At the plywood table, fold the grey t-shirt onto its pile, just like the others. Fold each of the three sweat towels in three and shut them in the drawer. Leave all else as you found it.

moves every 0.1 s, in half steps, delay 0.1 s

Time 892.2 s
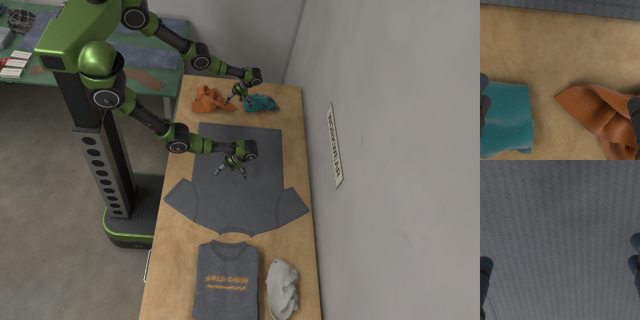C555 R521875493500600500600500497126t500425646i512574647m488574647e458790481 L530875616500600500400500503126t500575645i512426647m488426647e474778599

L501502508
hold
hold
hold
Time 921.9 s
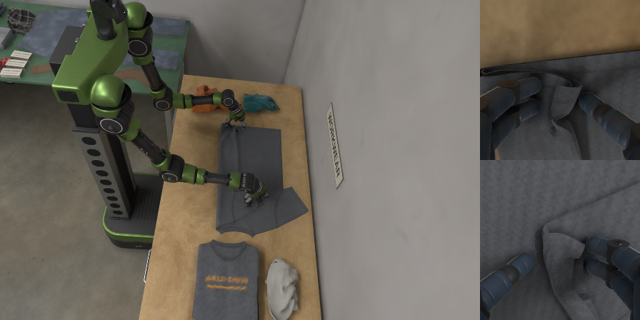C555 R554895466500600500404500472050t500466645i512533647m488533646e451830469 L527895587494600500597506476036t500527646i512474647m488474646e427841585

Ri500494500m500495500 L502500498t500495500i500505500
R500500500t500505500i500494500m500495500 Lt500495500i500505500m500505500
Ri500494500m500495500 L502500498t500495500i500505500m500505500
R502498502t500504500i500494500m500495500 Lt500495500i500505500m500505500
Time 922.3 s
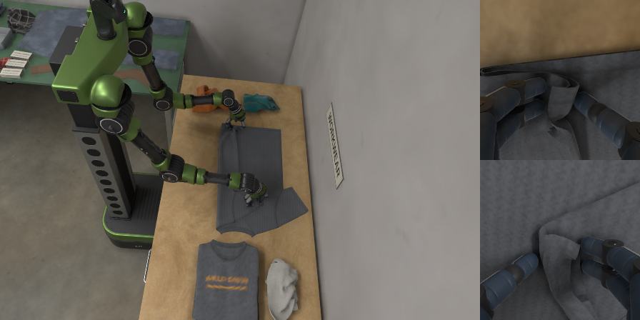C555 R554895466500600500404500472040t500471645i512527647m488528646e451830469 L527895586494600500597506476025t500521646i512479647m488479646e427841585

Rt500504500i500494499m500495500 L502500500t500495500i500505500m500505500
Rt500504500i500494499m500495500 Lt500495500i500505500m500505500
R500500500t500504500i500494500m500495500 L502498500t500495500i500505500m500505500
R500500500t500504500m500495500 Lt500495500i500506500m500505500
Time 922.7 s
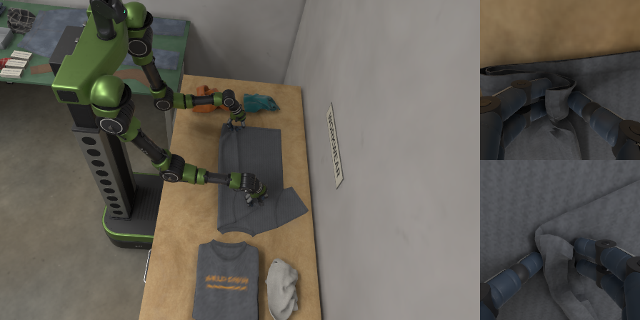C555 R555895466500600500404500472029t500476645i512521646m488522647e452830469 L528895586494600500597506476014t500515646i512485647m488484647e427841585

Rt500504500i500495500m500495500 L502498498t500495500i500506500m500505500
R500498500t500504500i500494500m500495500 Lt500495500i500506500m500505500
Rt500504500i500494500m500495500 Lt500494500i500506500m500506500
Rt500504500i500494500m500495500 Lt500494499i500507499m500506499
